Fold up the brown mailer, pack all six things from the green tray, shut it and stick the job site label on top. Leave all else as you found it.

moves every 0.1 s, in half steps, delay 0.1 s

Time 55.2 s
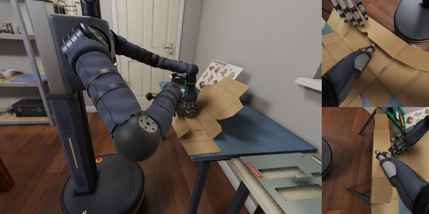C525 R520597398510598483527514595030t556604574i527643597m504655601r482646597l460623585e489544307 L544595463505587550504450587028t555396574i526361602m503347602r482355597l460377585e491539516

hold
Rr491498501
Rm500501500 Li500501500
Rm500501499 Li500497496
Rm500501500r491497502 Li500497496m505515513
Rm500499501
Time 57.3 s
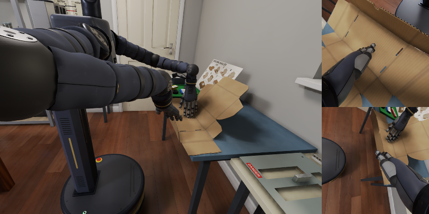C525 R502580362492599485544517588028t556604574i527643597m504651605r482645597l460623585e459508284 L544595463505587549504451587028t555396574i526360601m505347602r482355597l460377585e491539516

R492518440494516501500 Lm503516514
Rm500503496
Rm500502497
R504500503m500500499
R503504505499500503500m500499501
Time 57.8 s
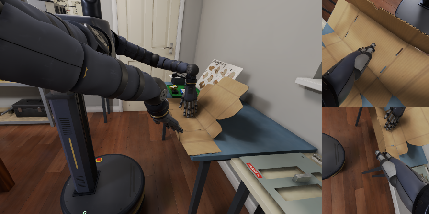C525 R500583352490598482552521583030t556604574i527643597m504654601r482645597l460623585e450496284 L544596463505587549504451587028t555396574i526359601m505347602r482355597l460377585e491539516

R500524525490502508500m500499501
R498542547484506513500
R498536563486504512500
R500520566490500510500
R517506555492498507500
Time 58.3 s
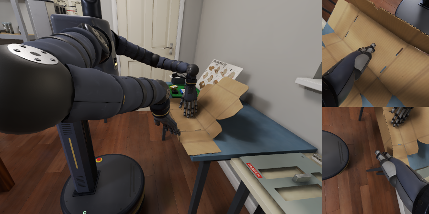C525 R499590364480594473551533579029t556604574i527643597m504653602r482645597l460623585e465518286 L544596463505587549504451587028t555396574i526359601m505347602r482355597l460377585e491539516

R539496538489496501500e562558530 Lm502516514
R557488521489494501500 Li500501500
R567484513491490505500 Li500497496
R568482520489484506500
R568482531487480505500 Lm503516515
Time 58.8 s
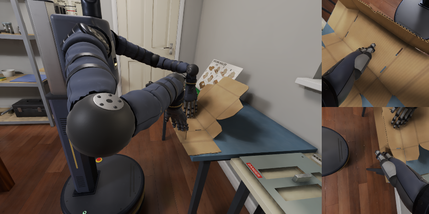C525 R511587369479591464545541579029t556604574i527643597m504653602r483644599l460623585e478528293 L544595463505587549504451587027t555396574i526361602m504347602r482355597l460377585e491539516

R565484539485476506500r499502498
R562488546483474507500r500501499
R549490551482474505500m499503497
R534490557481472506500 Li500501500
R511492558480472504500i501505495m500501499 Li501497496
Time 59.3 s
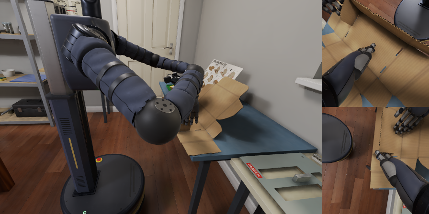C525 R527582381485582444521558579028t556604574i526640600m504654601r482645597l460623585e503537316 L544595463505587549504450587028t555396574i526360601m505347602r482355597l460377585e491539516

R487494555480472504500e549500569
R467500543483474502500i502503497e538488552
R461504533487478501500e528486539
R473504517491486500500e514494522 Li500501500m502516515
R492498507e507492508 Li500497496
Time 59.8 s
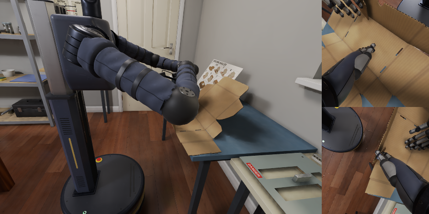C525 R521581390497572431504569572030t556604574i526644596m504654601r482645597l460623585e512535328 L544596463505587549504451587028t555396574i527359600m504347602r482355597l460377585e491539516

R501470502e512466500 Li500497496
R504438500e518436495
R506426494503502501500e512430484
R509432484507504501500e496458472
R518464458518508499500i500499501 Lm502516514
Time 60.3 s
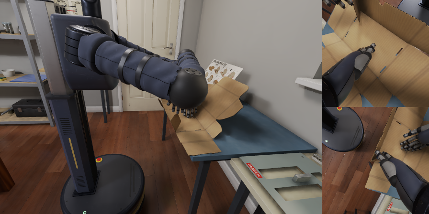C525 R521566389497574433504568574030t556604574i528645595m504654602r482645597l460623585e514523326 L544596463505587549504451587028t555396574i526360601m504346602r482355597l460377585e491539516

R528498434529512498500i499499501
R532514421533514498500
R532518421533514498500
R535522423532512496500 Lm503516514
R542528427534512495500
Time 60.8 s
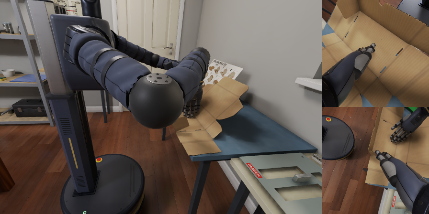C525 R527568372492589455514545588030t556604574i527644597m504654602r482645597l460623585e498522305 L544595463505587549504451587028t555396574i526360601m504347602r482355597l460377585e491539516

R556540437532506496500
R572552449529500495500 Lm503516514
R580560458527496494500
R581564464527494494500
R580564467527494494500 Lm503516515
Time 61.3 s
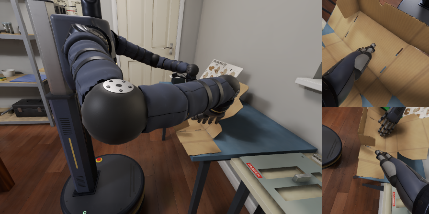C525 R547583357496599485517515597030t556604574i527644597m504654602r482645597l460623585e484525295 L544596463505587549504451587028t555396574i526360601m504347602r482355597l460377585e491539516

R574560468524496494500
R547538481514496497500
R518514495504498498500
Lm502516514
hold
